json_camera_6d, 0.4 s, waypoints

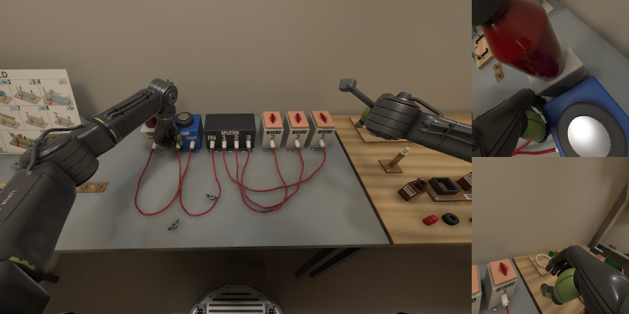R 365 -106 553, 9 22 97, 74 -66 8, 25, tips 15 27 125, 21 67 125, 4 66 125, -12 67 122, -28 69 109. L -217 -51 734, 44 55 72, 89 -35 -28, 8, tips 11 -39 123, 20 -61 126, 4 -63 126, -14 -56 123, -28 -54 109. Base. Head 0 50. Camera 576, 0 -65 -76
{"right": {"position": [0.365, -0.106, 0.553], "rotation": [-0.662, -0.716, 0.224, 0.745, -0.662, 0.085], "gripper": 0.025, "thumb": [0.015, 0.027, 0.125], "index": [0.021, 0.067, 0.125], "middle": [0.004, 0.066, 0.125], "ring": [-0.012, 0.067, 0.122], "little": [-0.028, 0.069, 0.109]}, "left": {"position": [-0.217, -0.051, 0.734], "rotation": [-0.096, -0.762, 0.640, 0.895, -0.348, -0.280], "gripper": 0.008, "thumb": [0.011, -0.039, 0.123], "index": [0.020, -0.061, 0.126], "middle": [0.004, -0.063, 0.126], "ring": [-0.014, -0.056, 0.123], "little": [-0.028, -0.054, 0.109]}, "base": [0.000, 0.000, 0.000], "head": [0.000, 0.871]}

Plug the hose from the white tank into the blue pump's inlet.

{"right": {"position": [0.365, -0.108, 0.559], "rotation": [-0.661, -0.715, 0.226, 0.745, -0.661, 0.088], "gripper": 0.025, "thumb": [0.015, 0.027, 0.125], "index": [0.021, 0.066, 0.125], "middle": [0.004, 0.066, 0.125], "ring": [-0.012, 0.068, 0.121], "little": [-0.027, 0.069, 0.109]}, "left": {"position": [-0.217, -0.049, 0.731], "rotation": [0.002, -0.803, 0.595, 0.897, -0.262, -0.356], "gripper": 0.000, "thumb": [0.022, -0.080, 0.098], "index": [0.020, -0.031, 0.112], "middle": [0.005, -0.046, 0.119], "ring": [-0.012, -0.047, 0.119], "little": [-0.028, -0.054, 0.109]}, "base": [0.001, 0.000, -0.002], "head": [0.000, 0.871]}
